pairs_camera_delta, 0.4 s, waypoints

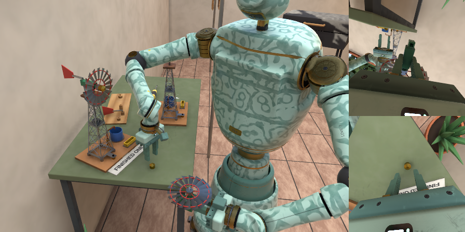R -91 151 1051, -1 85 52, -60 41 -68, 36. L 53 271 864, -88 -21 42, -47 46 -75, 21. Base. Camera 729, 0 -86 -51

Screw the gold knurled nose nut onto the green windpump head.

R: position x=+2 y=+42 z=+18 | L: position x=+0 y=+0 z=+0 grip=-21 | base forward=+0 left=+0 turn_left=+0.0
